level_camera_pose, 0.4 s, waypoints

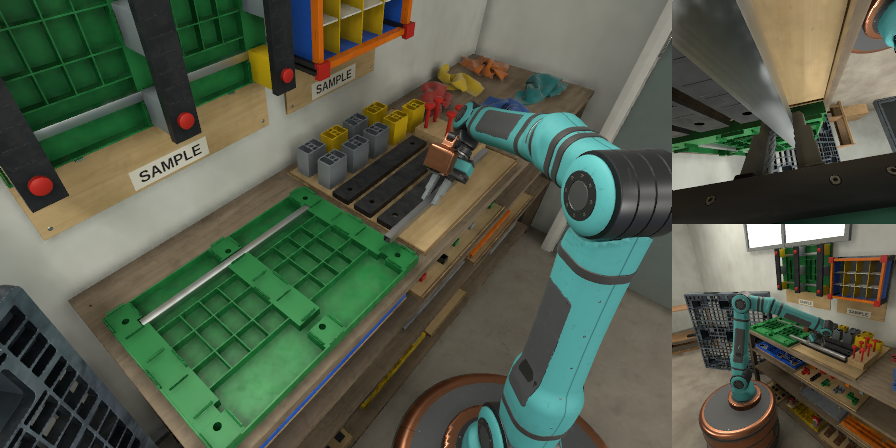R 252 712 826, -48 69 -54, 75 0 -66, 20. Camera 788, 0 70 72, 100 -1 0
R563678457452569446575500434020

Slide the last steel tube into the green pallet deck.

R537676426452569446575500434010
